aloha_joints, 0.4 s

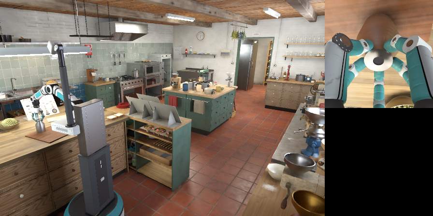R joints 5 62 54 0 63 -35, 770 -57 154, 0 0 -100, 86 50 0, 39, tips 0 -28 146, 25 -8 146, 16 22 146, -16 22 146, -26 -8 146. Torso joints 860. Base. Camera -1473 1298 975, 43 -85 -30, -89 -45 0
[0.081, 1.089, 0.951, 0.001, 1.099, -0.609, 0.25, 0.000, -0.028, 0.146, 0.025, -0.008, 0.146, 0.016, 0.022, 0.146, -0.016, 0.022, 0.146, -0.026, -0.008, 0.146, 0.860, 0.000, 0.000, 0.000]

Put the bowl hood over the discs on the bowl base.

[0.082, 1.058, 0.957, 0.001, 1.124, -0.609, 0.15, 0.000, -0.012, 0.139, 0.004, -0.001, 0.134, 0.002, 0.003, 0.135, -0.002, 0.004, 0.135, -0.006, -0.002, 0.135, 0.860, 0.000, 0.000, 0.000]
